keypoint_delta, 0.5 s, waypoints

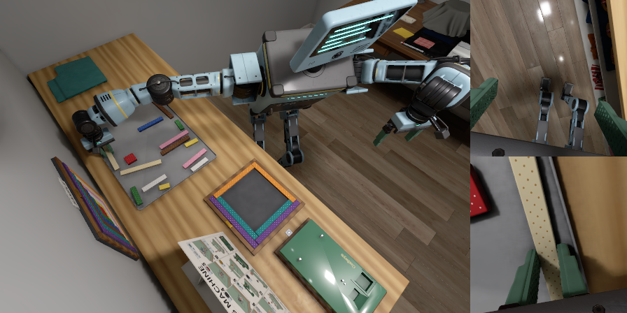R -545 926 596, 1 100 0, -81 1 -59, 21. L 553 653 488, 0 100 0, -98 0 -19, 110. Base. Camera 948, 2 85 53, 100 -3 0

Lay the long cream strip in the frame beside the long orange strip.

R505480500493500495507500505 L500500500 B500500500
